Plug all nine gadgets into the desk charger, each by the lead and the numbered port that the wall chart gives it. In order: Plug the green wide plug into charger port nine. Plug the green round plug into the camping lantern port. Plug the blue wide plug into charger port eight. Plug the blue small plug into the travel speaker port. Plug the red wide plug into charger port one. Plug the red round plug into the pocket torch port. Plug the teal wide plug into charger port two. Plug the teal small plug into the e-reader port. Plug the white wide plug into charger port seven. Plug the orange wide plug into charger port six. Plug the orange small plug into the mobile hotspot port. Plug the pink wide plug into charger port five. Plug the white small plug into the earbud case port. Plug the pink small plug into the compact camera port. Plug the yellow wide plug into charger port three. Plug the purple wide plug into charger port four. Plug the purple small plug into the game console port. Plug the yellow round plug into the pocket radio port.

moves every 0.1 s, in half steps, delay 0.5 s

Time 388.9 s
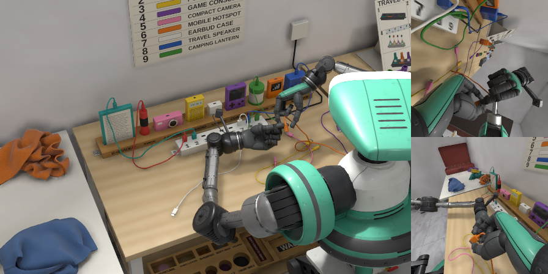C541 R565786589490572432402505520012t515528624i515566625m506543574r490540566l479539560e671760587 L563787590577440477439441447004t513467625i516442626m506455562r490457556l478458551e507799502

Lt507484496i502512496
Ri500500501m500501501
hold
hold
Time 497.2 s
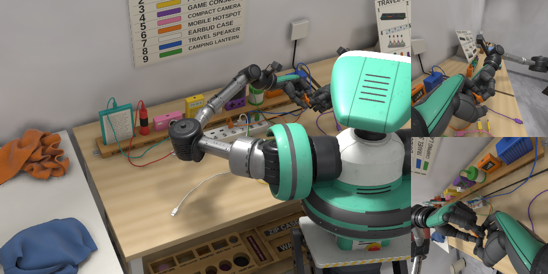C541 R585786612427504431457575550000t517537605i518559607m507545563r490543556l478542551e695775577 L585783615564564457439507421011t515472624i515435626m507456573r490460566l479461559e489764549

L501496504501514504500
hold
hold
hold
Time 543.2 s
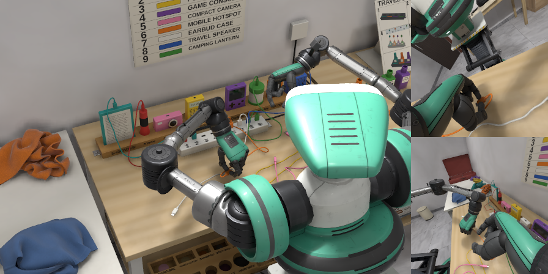C541 R557767591485567427402500520011t515528624i515565625m506544575r490540567l479539559e651757573 L522812563501600497431502573002t518468608i518446610m506457567r490460560l479460554e472754512

R491484487 L508486509487442495500m500499499r500498499
R489486488 L510486507486442497500
R490490490 L510486507487442495500
R492494491 L508488506489442497500e475490461
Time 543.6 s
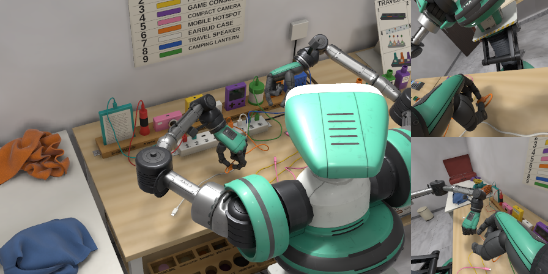C541 R555764589485567427402500520011t515528624i515565625m506544575r490540567l479539559e651756573 L524808565505599490410509543002t519468608i518446610m506456564r490459557l479459552e468754508

R493500493 L508488506489442497500e475486458
R495504494 L508486506487442495500e479484462
R496508496 L508486506487442495500e480484464
R494508497 L510486507487440495500e483478467
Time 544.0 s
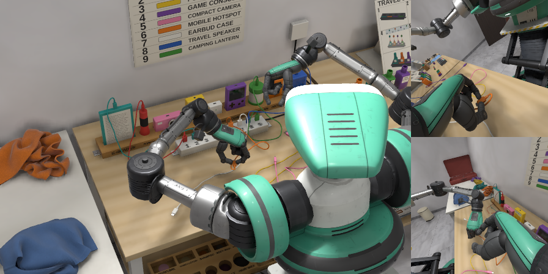C541 R553761586485567427402500520011t515528624i515565625m506544575r490540567l479539559e650756574 L526805566513598484401514502003t519468608i518445610m506455563r490457556l478459551e463753502

R494510497 L510486507487440495500
R494508497 L510484507487442495500
R496510498 L510486505487442495500
R496510498 L510486505487442495500e498456486
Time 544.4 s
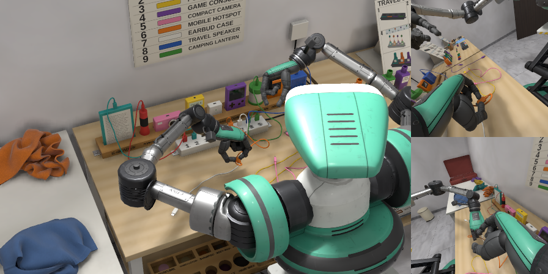C541 R551761585485567427402500520011t515528624i515565625m506544575r490540567l479539559e650756574 L529803568523596483409514461003t519468608i518445610m506455563r490457556l478459551e459751494

R496510498 L511486506487442495500e500444489
R494510497 L511484506485444495500
R494510497 L511486506481448491500
R494510497 L510488507475454485500
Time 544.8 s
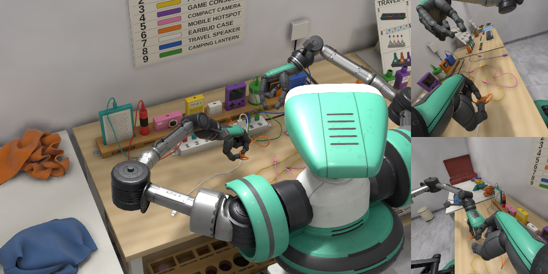C541 R550763584485567427402500520011t515528624i515565625m506544575r490540567l479539559e649757574 L531800570532594485433511426003t519468608i518445610m506455563r490457556l478459551e456746488

R494510497 L508488509470464476500t499493494i503513491
R494510497 L507486510466472469500
R494510497 L505486509462478465500
R494508497 L504488510462480462500e502524514
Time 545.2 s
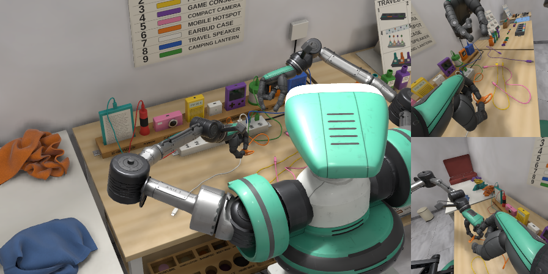C541 R549765584485567427402500520011t515528624i515565625m506544575r490540567l479539559e649757574 L533797571540591491468505405003t519468608i518445610m506455563r490457556l478459551e456736486

R494508497 L507490510462482459500e502526514
R496510498 L507490510461482458500
R496508498 L507488507461484458500
R494510497e500496500 L507490507461484458500
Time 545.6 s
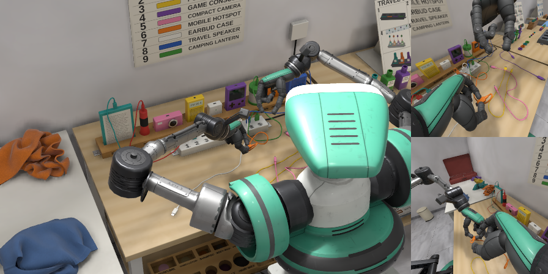C541 R548767583485567427402500520011t515528624i515565625m506544575r490540567l479539559e648758574 L535794573556582486493487401003t519468608i518445610m506455563r490457556l478459551e457735487

R494508497 L507490507462482459500
R496508498 L507490507462482459500
R497510497 L508492506465484462500
R497508497 L510494505467486465500e501544499
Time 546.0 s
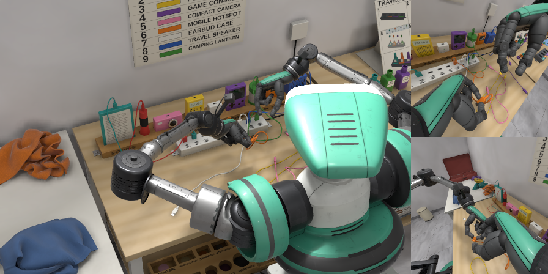C541 R547769583485567427402500520011t515528624i515565625m506544575r490540567l479539559e648759574 L537791574578557475499462408003t518468608i518445610m506455563r490457556l478459551e457740490

R497504497 L507494502475488474500e501542499
R497502500 L504496502484492482500
R499502499 L501496501492496491500t498494495
hold
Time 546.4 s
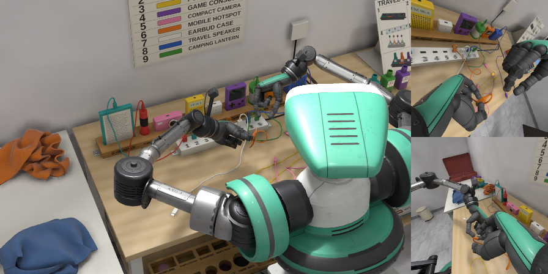C541 R546771583485567427402500520011t515528624i515565625m506544575r490540567l479539559e648759574 L539788576594525475495438421003t518468608i518445610m506455563r490457556l478459551e457747491

hold
L501500499500500500500
hold
hold
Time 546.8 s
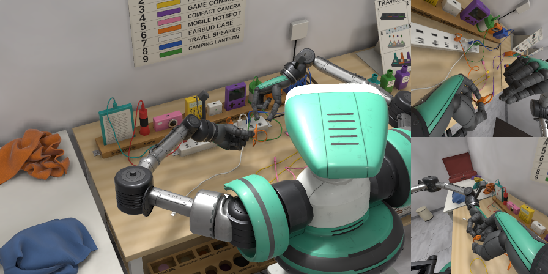C541 R545772582485567427402500520011t515528624i515565625m506544575r490540567l479539559e648760574 L541786577598502480488427433003t518468608i518445610m506455563r490457556l478459551e457754491

R494500497499500499500
R489504494499502499500
R482508489497504497500
R478514488497506497500
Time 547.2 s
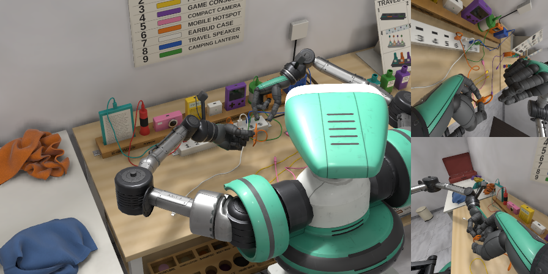C541 R545772582485567427402500520011t515528624i515565625m506544575r490540567l479539559e648760574 L541786577598500481487426434003t518468608i518445610m506455563r490457556l478459551e458754491

R478520488497506497500
R482526492
R489528497499502499500
R497528500
